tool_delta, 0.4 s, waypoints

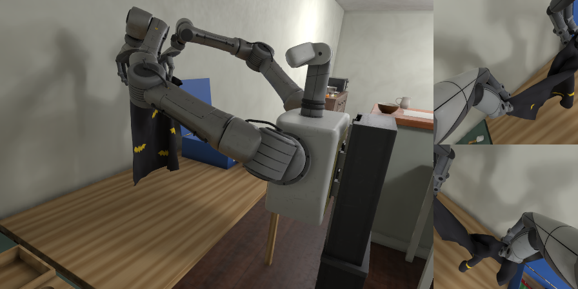R -215 138 1336, 15 99 -8, -89 17 42, 0, tips 16 38 135, 25 52 135, 8 55 137, -11 51 132. L -319 138 1151, 15 99 -9, 76 -17 -63, 0, tips 17 -39 135, 26 -52 135, 5 -54 136, -11 -51 132. Base. Camera 1426, 2 31 95, 100 -7 0

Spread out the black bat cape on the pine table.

R495531491482499500500t507547475i492477487m497483490r500500500 L498468490518497500500t507454476i492524487m500516491
